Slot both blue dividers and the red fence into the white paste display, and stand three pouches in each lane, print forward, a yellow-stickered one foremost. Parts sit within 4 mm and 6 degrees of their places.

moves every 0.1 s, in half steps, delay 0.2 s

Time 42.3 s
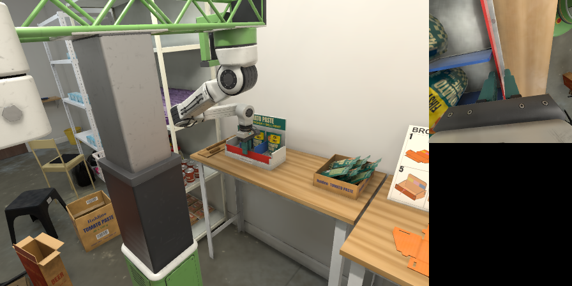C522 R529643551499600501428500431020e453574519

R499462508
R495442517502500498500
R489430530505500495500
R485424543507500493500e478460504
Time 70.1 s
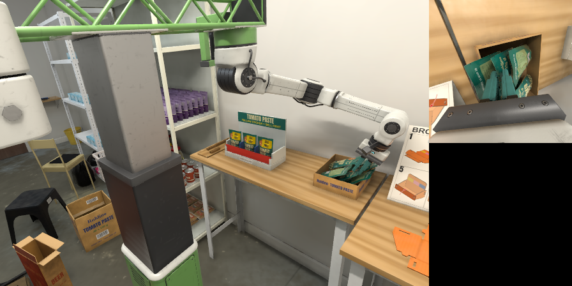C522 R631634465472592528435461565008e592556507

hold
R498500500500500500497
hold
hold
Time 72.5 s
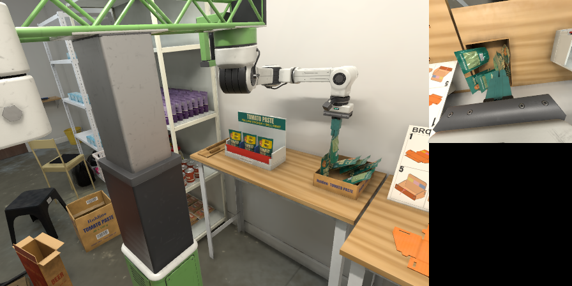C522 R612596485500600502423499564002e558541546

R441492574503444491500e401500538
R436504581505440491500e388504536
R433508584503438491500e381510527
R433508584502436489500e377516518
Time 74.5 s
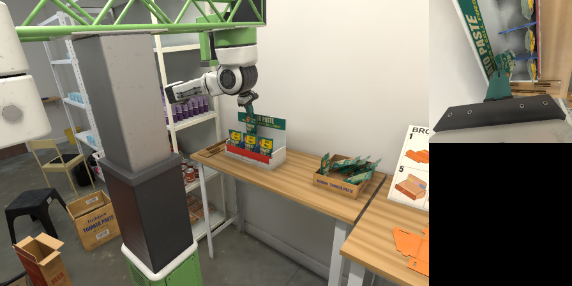C522 R536598576525594523429534438002e448550527

R469498535e490500489
R478500524502498498500e495498495
R488500514502498500500
R495498507
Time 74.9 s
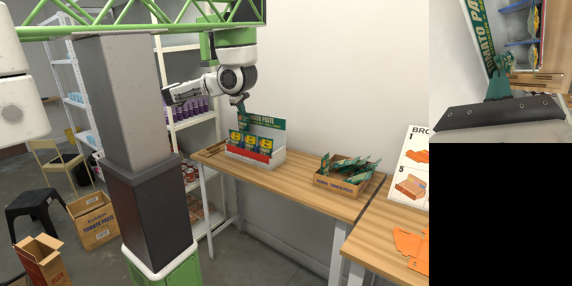C522 R529598585526593524432536436002e446550524

R499496504
hold
hold
hold
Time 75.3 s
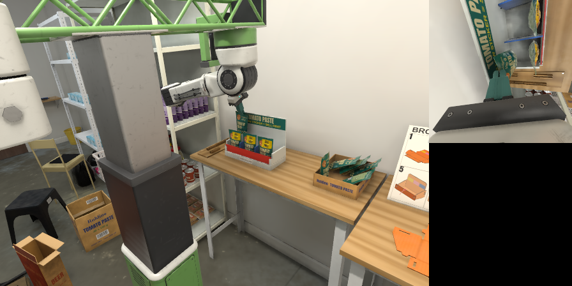C522 R528598586526593525433536435002e446550524

hold
hold
hold
hold
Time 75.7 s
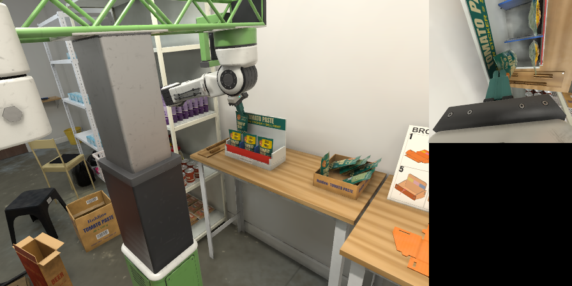C522 R528598586526593525433536435002e446550524

hold
hold
hold
hold
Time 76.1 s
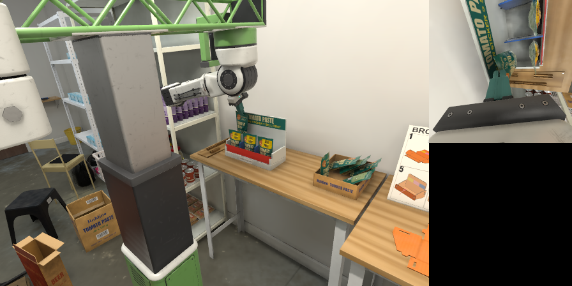C522 R528598586526593525433536435002e446550524

hold
hold
hold
hold
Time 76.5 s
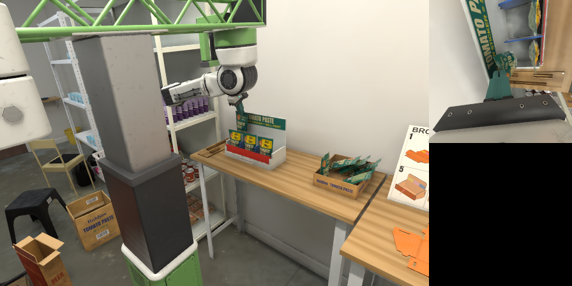C522 R528598586526593525433536435002e446550524

hold
hold
hold
hold
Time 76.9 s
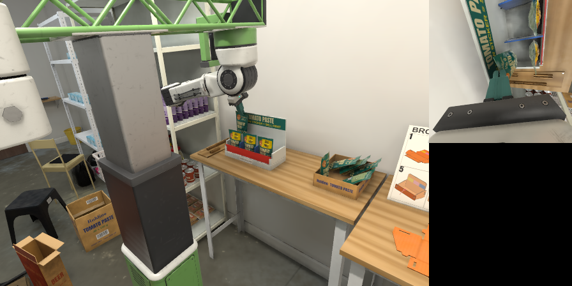C522 R528598586526593525433536435002e446550524

hold
hold
hold
hold
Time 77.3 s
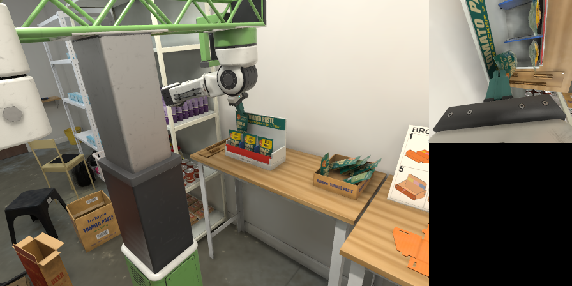C522 R528598586526593525433536435002e446550524

hold
hold
hold
hold
hold
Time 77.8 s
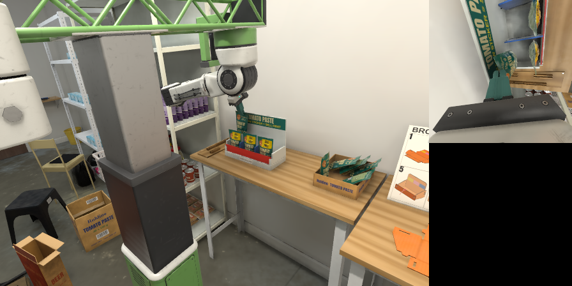C522 R528598586526593525433536435002e446550524

hold
hold
hold
hold
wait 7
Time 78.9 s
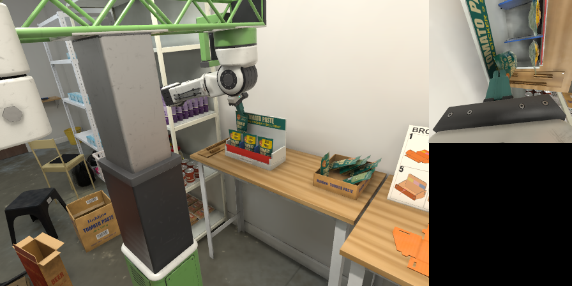C522 R528598586526593525433536435002e446550524

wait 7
R500502500
R504514499
R508532497
R512558498
R514578498
R510578498e511540492
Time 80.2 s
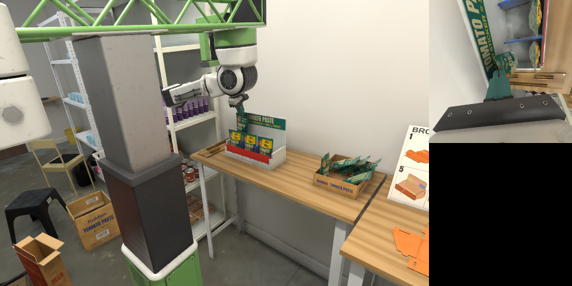C522 R529603586526593525433536435002e447555524

R504562499e507528493
R500540500e503518493
R500522500
R493508507
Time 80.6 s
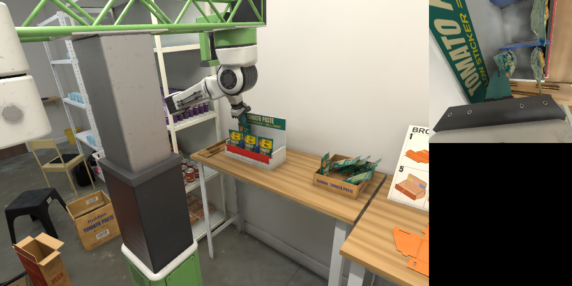C522 R531619586526593525433536435002e449562522

R489504510
R491500508
hold
hold
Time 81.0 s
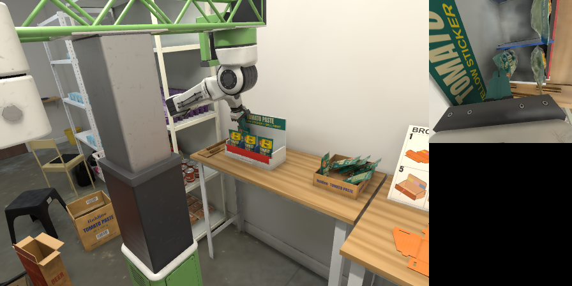C522 R530621587526593525433536435002e449563522

hold
hold
hold
hold
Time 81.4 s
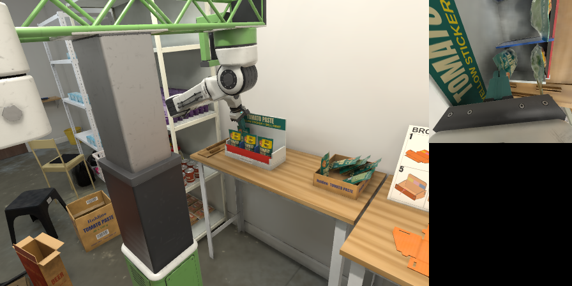C522 R530621588526593525433536435002e449563522

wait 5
R500500500500500500519
hold
hold
hold
hold
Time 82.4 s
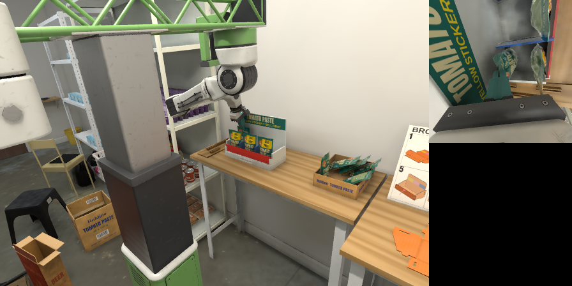C522 R530621588526593525433536435002e449563522

hold
hold
R500490498
R499480496
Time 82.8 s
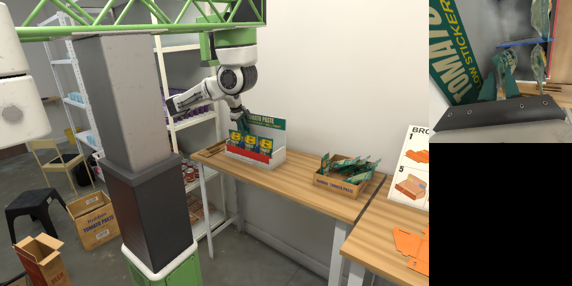C522 R530621588526593525433536435021e449563522

R506468485500506502500
R517460469499512506500
R536464448498522511500e506466523
R554474431498530514500e518468534
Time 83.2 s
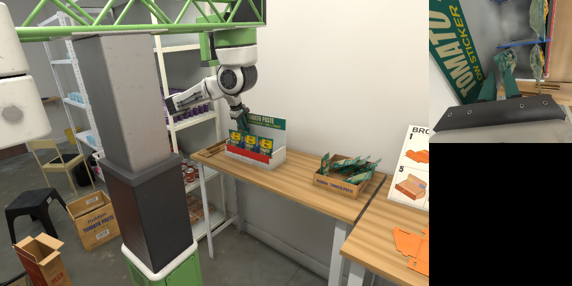C522 R530616585525594524430535438021e449559523

R564486419497538517500e531470544
R573492411497542519500e547474553
R576494407497542519500e560476559
R576494407495542519500e571480561
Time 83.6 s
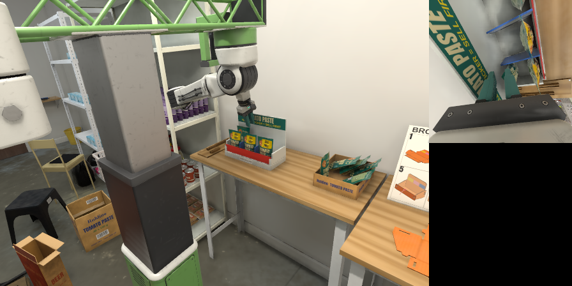C522 R542611570520597517414525456021e455553532

R574494409495544517500e583484560
R576496407492544515500e594488558
R576496407492544515500e606492554
R576496409492544515500e615494548
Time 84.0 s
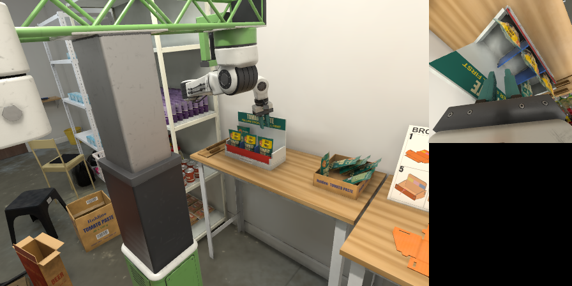C522 R559610550511599509402512486021e473549545

R574496407492544511500e620496537
R574496407493544509500
R574496407497544507500
R574498407499544504500
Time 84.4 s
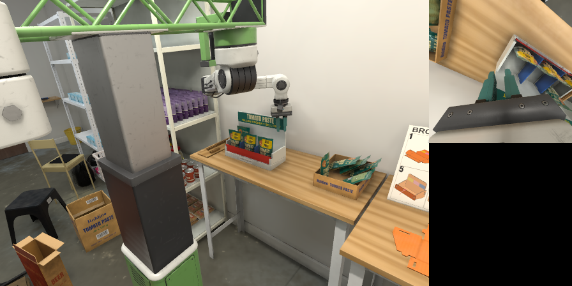C522 R575609530502600502402502519021e499548554

R574500407498544500500e622500501
R574502407500544500500
R567506416500540500500
R557510426500534498500
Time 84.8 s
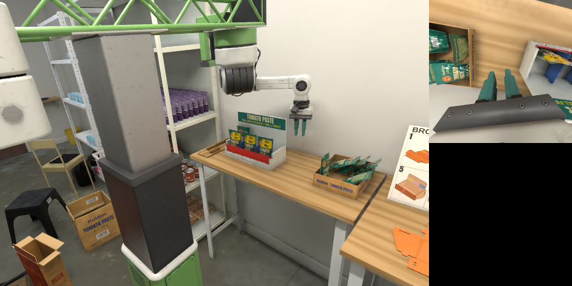C522 R592609510500600500413500550021e527549554

R540510447500526498500
R527510467500516500500
R514506484498508500500e519498495
hold
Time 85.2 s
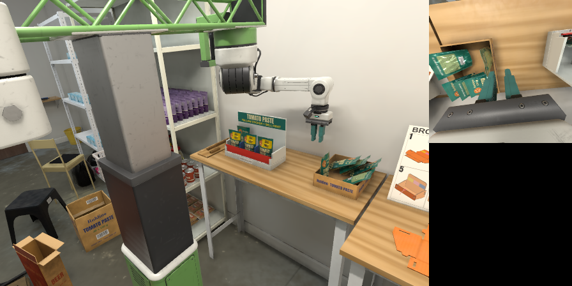C522 R603611496500600501427499569021e542551550

hold
hold
R500506490500498500500
R501512480500494500500
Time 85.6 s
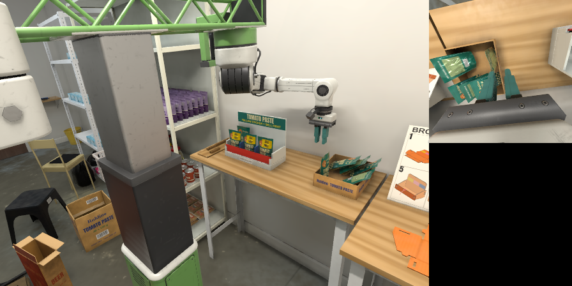C522 R604612494500600500429500570021e543550550

R503522467502492500500
R503532459502490500500
R504538465500492500500
R503540479
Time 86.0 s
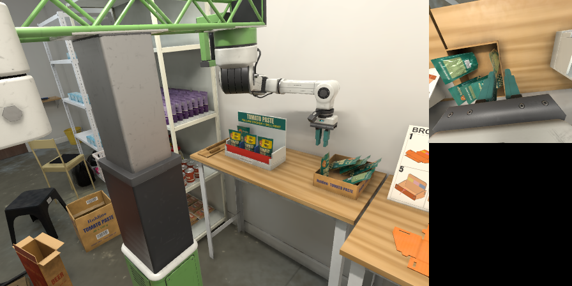C522 R604615489500600501426499567021e548554547

R501540492
R500536498
R500526500
R500516500
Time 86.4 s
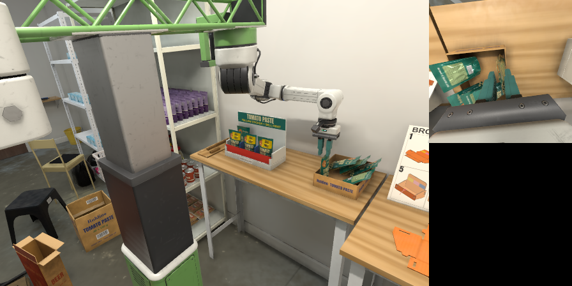C522 R605624485500600501424499565021e549560545

R500508500
Re500496502
hold
hold
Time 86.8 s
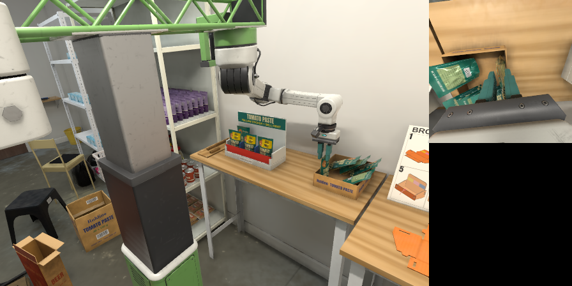C522 R605627485500600500424500565021e548561545

hold
Re489526494
Re477554485
Re474568478
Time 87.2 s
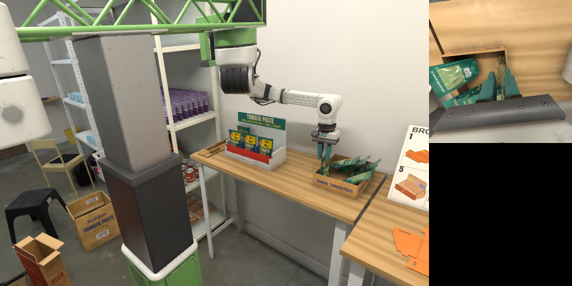C522 R605627485500600500424500565021e548563544

Re476564476
Re479562473
Re481560469
Re482558466
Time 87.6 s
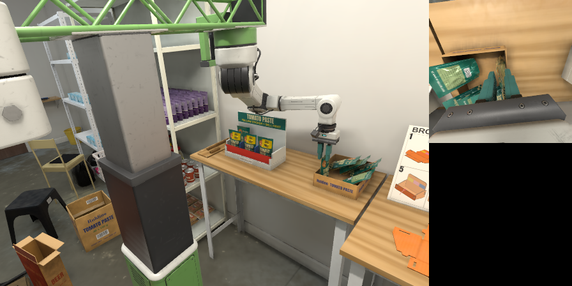C522 R605627485500600500424500565021e543577539

Re485548470
hold
hold
hold
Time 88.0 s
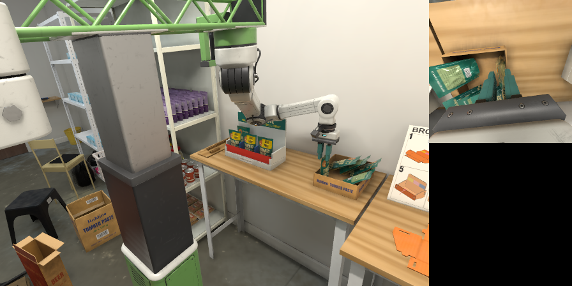C522 R605627485500600500424500565021e540586533

Re494516489
Re489536471
Re488546463
Re488544461
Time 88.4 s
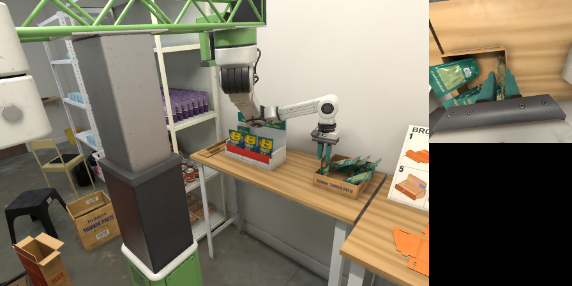C522 R605627485500600500424500565021e539590530

Re490538463
hold
hold
R500500500500498500497
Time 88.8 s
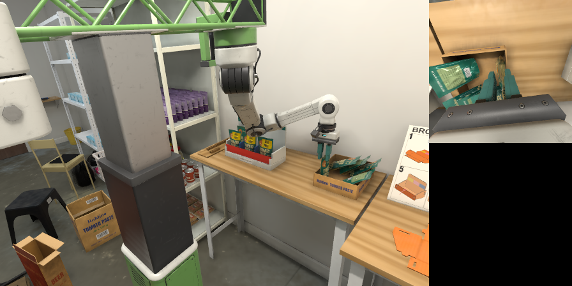C522 R605627485500600500424500565021e537597523

hold
R500498500500500500500
hold
R500500500500500500497
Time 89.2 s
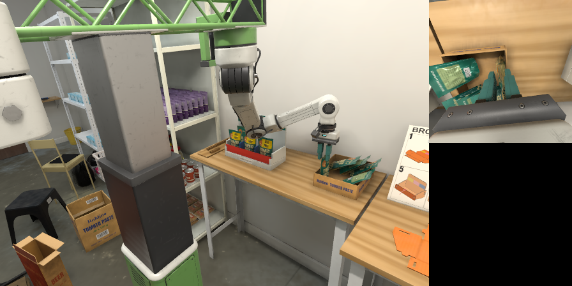C522 R605627485500600500424500564019e537597523

hold
R500500500500500500497
hold
R500498498500500500497
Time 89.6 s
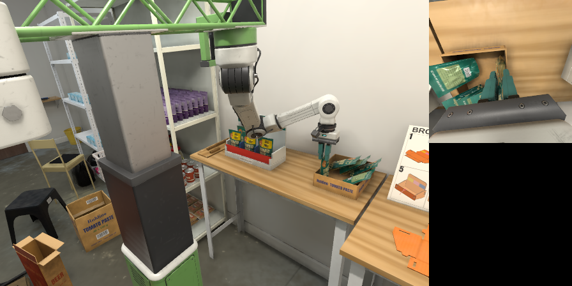C522 R605627485500600500424500565012e537597523

hold
R500500500500500500497
hold
hold
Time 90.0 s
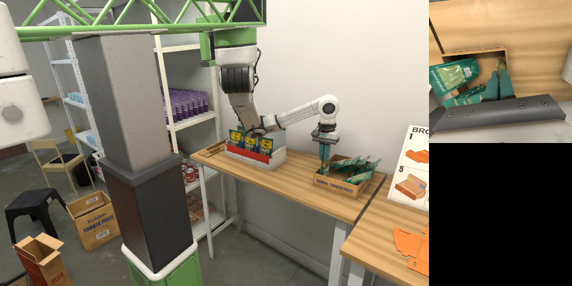C522 R605627485500600500424500565003e537597523

R500492500
R500484498e508488511
R502466498e518470525
R502446500e530452538
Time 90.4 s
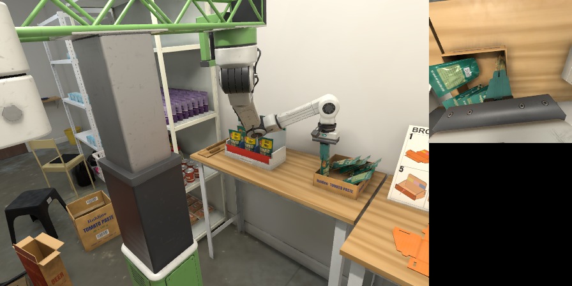C522 R605626485500600500424500565002e538596524

R500428502502504498500e534440545
R495420509502510498500e528430548
R487428522502522500500e511422555
R477442536504534497500e488412565
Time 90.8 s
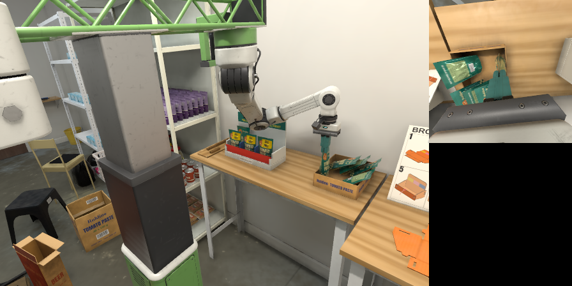C522 R605614485501600501425500566002e544584533

R468460550506546497500e461400573
R461472561508554497500e441388572
R456480568508560499500e425392563
R453484570508562499500e414418544
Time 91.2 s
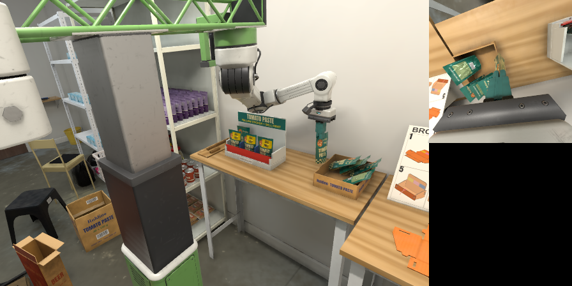C522 R600603494503600504447498585002e537562548

R453484570508562499500e406446530
R455484570510562498500e404456520
R455484572512562498500
R453484572512560500500
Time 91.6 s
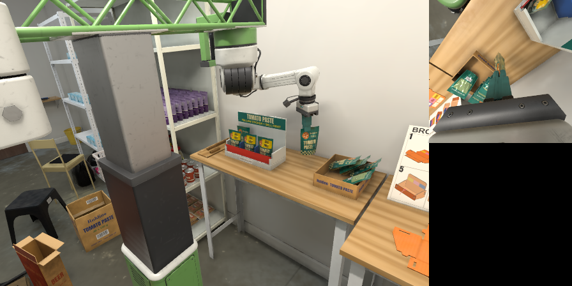C522 R589600509508599508490493599002e517548555

R449488575514556500500
R446490578514552500500
R440494581514544500500e385492476
R435496586516536497500e378520461
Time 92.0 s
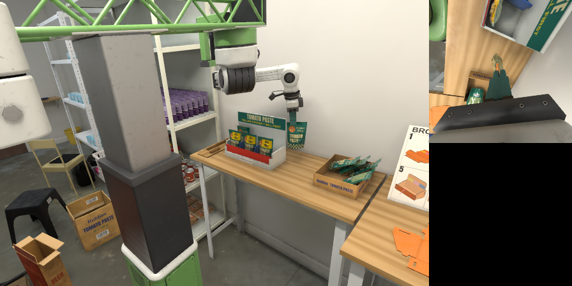C522 R579597526513598513532483593002e494541554

R429500588515532495500e376528447
R426502593515528495500
R429502588513524496500
R436500579512520496500
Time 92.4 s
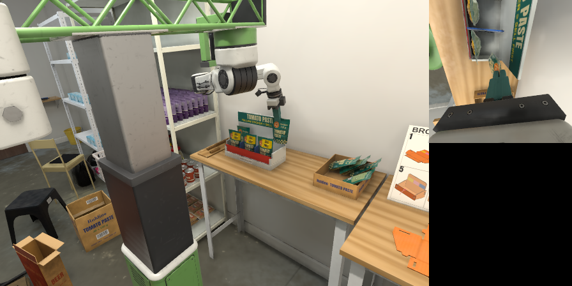C522 R564597544519596519555473579002e468545544

R446500568510516498500
R454502556508512499500
R464502542506508499500
R475500530504506497500
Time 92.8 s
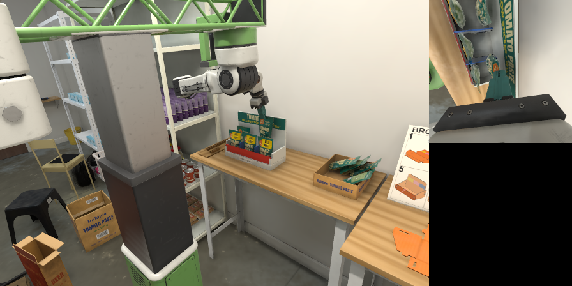C522 R551597561524594524565466568002e454544534

R485498519
R492498511502502500500
R497498505
Re498492500
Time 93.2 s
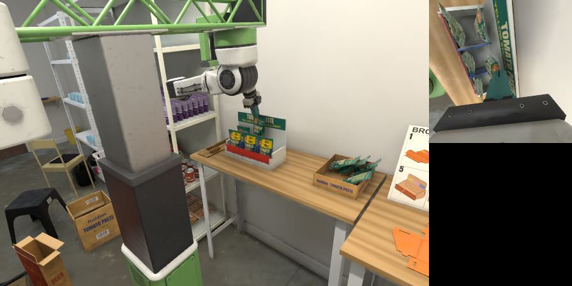C522 R546598567526593525567464565002e451545531

hold
R500498500
hold
hold
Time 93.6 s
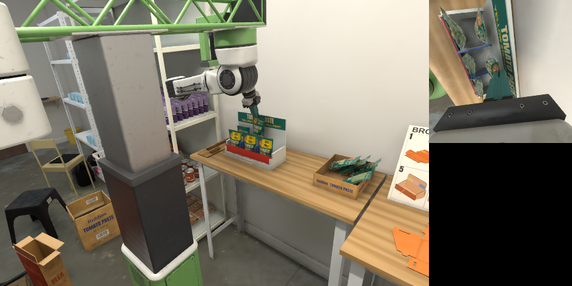C522 R546598567526593525567464565002e451544531

hold
hold
hold
hold
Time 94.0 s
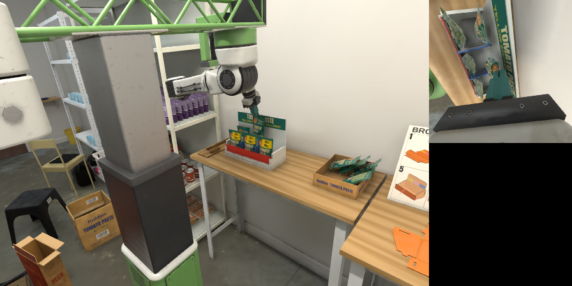C522 R546598567526593525567464565002e451544531

hold
hold
hold
hold
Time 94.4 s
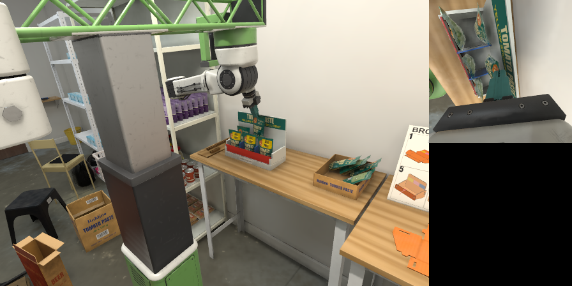C522 R546598567526593525567464565002e451544531

hold
hold
hold
hold
